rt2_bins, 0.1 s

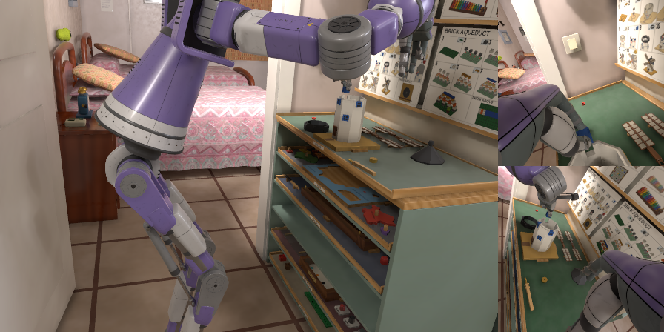R 530 -250 1130, 0 0 -100, 71 71 0, 96, tips 15 -10 124, 23 105 125, 7 105 126, -10 40 66. L 618 174 1016, 36 13 -92, 0 -99 -14, 3, tips 15 -35 124, 16 -62 126, 6 -44 67, -10 -41 60. Base. Camera -155 -1138 1235, 28 89 -35, 96 -28 5

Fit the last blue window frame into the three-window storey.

0 128 128 128 128 128 128 0 128 128 128 128 128 128 128 128 128 128 128 128 128 128 126 129 128 129 255 128 128 128 128 128 128 128 128 128 128 128 128 128 128 128
